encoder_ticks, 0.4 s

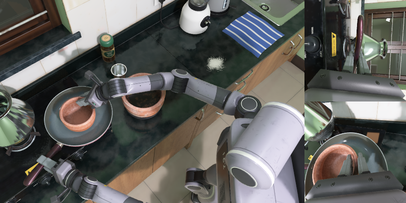R joints 80 30 -56 70 -138 73 46, 705 -271 196, 75 -6 -66, -20 -97 -14, 20. L joints 77 -16 -14 15 -138 10 46, 796 -7 186, 91 -40 -11, 1 -23 97, 16. Torso joints 303. Camera 402 294 1196, 1 -51 -86, -100 -8 3
2953,2392,1413,2841,473,2878,2572,20,2925,1870,1887,2217,476,2161,2574,16,303

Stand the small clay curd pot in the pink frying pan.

2952,2392,1413,2841,475,2878,2571,60,2924,1870,1887,2217,475,2161,2575,66,303
